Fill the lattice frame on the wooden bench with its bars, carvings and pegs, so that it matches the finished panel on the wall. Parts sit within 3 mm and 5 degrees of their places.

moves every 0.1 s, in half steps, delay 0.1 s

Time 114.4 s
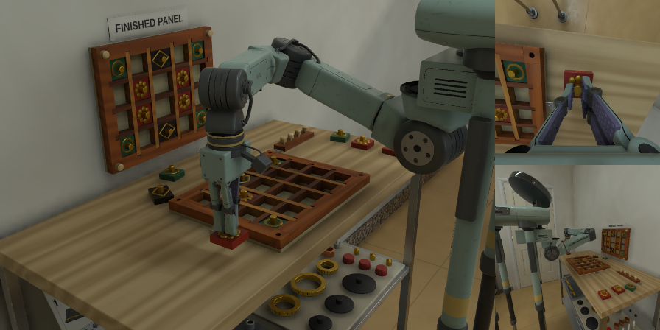C522 R489612468499600500447499415012e520559550

R536500596500506498500
R539500601500506498500
R539500601502506498500
R539500601502506500500
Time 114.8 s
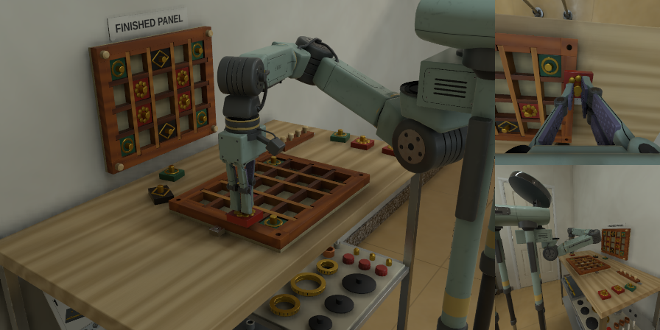C522 R496612488499600500443499418012e535561566

R536500598502506498500
R536502596500506498500
R529510580500506498500
R523516562
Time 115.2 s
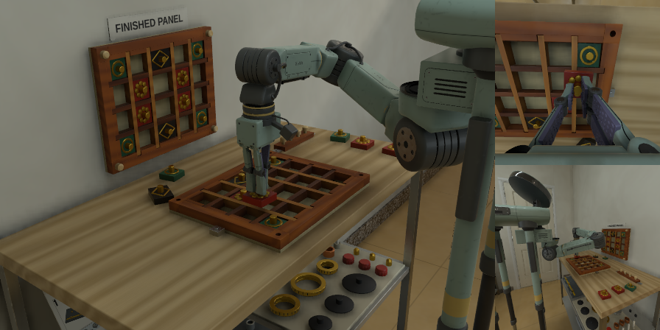C522 R504612507499600499440499420012e554566579

R516520540
R509518523500502500500
R504512509
hold
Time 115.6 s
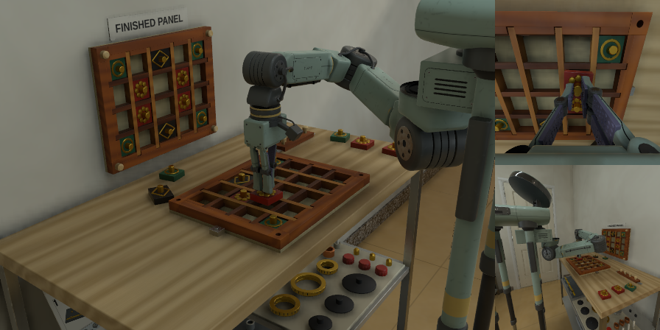C522 R507616515499600500438499421012e564570583

hold
hold
R498500500500498500500
R498502500500494500500
R500504500500490500500
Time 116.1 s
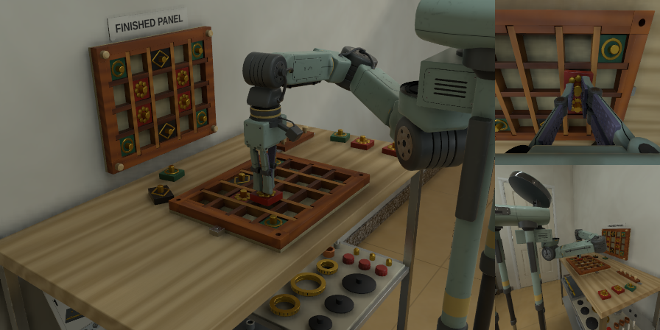C522 R507616515499600500439500421012e564571583

R500506500500490500500
R500508500500492500500
R500510500
R502510500
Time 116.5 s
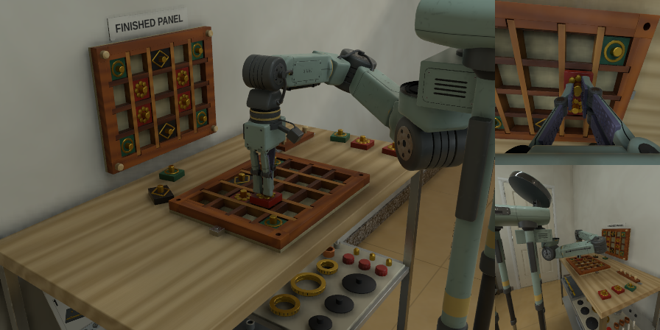C522 R506618515499600500444500417012e564572583

R502512500
R500512500
R500512498
R500510498
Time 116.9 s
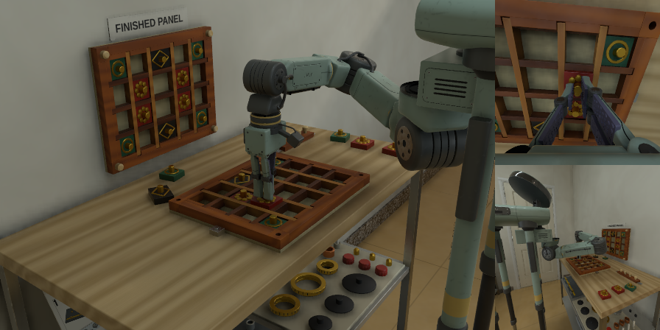C522 R507620515499600500444500417012e564573584

R500512500
R500512500
R500512500
hold
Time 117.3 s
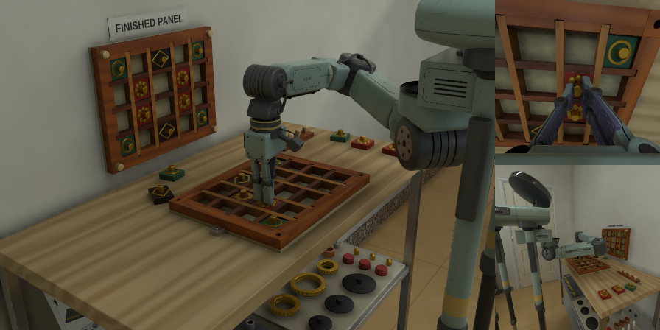C522 R507623515499600500444500417012e564575584

R500502500
hold
hold
R500502500500500500511
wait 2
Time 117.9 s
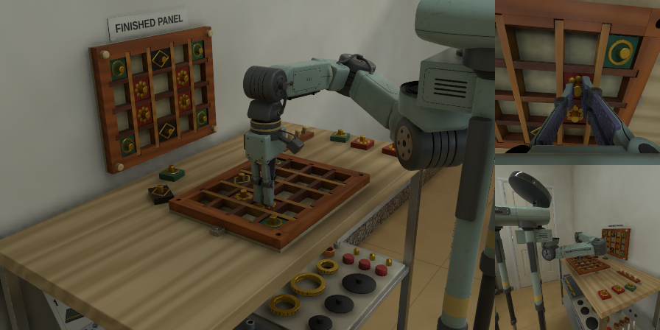C522 R507623515499600500444500417012e564575584

hold
hold
hold
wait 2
R500488502
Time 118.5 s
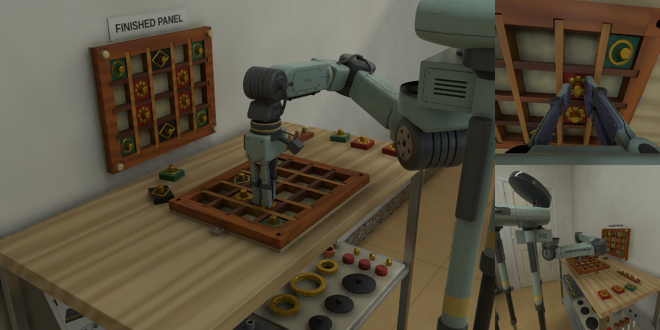C522 R507623515499600500444500417024e564575584

R497474503
R487462512
R474460523502498500500e504460493
R456472540e508458493
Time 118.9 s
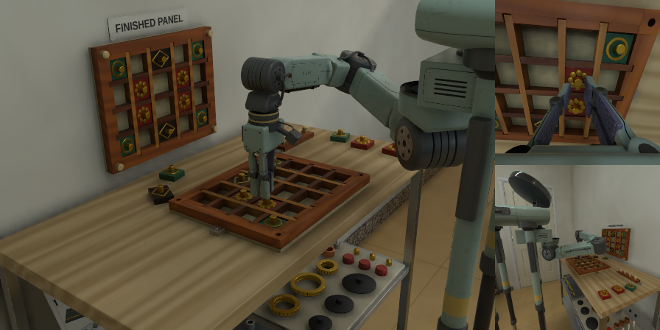C522 R505618516499600500444500417023e564573584

R440488557503498503500e505476497
R426498568501496504500e494500499
R421500573503494505500e486510499
R417500578e477508495
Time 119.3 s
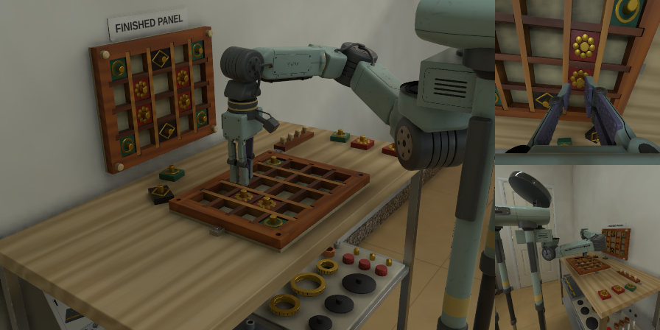C522 R492615528498600501446499416023e564568583

R417502578503496503500
R415502578505496505500
R418502576505494507500
R415500578
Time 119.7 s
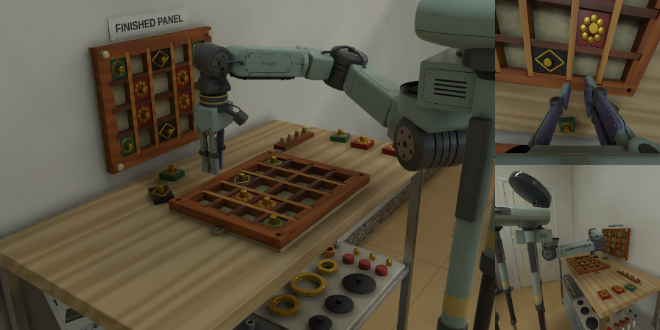C522 R475615544496600503449500414024e559570581

R417500578503496505500
R416500576505496505500
R421502573505496505500
R431508565503496505500
